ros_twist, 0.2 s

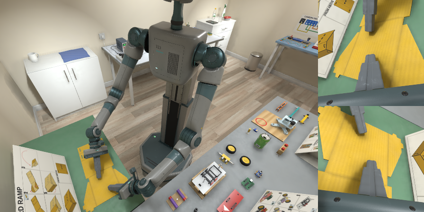R 686 -91 821, 51 55 -66, 86 -39 34, 0. L 693 16 819, 29 -77 -56, -90 -1 -44, 0. Base. Camera 850 404 1774, -63 -38 -68, -55 84 4

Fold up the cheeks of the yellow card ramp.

right_twist: {linear: {x: -0.069, y: -0.089, z: 0.001}, angular: {x: 0.00, y: -0.01, z: 0.09}}
right_gripper: {position: 0.000}
left_twist: {linear: {x: -0.074, y: -0.085, z: 0.000}, angular: {x: 0.03, y: -0.01, z: 0.12}}
left_gripper: {position: 0.000}
cmd_vel: {linear: {x: 0.001, y: 0.001}, angular: {z: 0.00}}
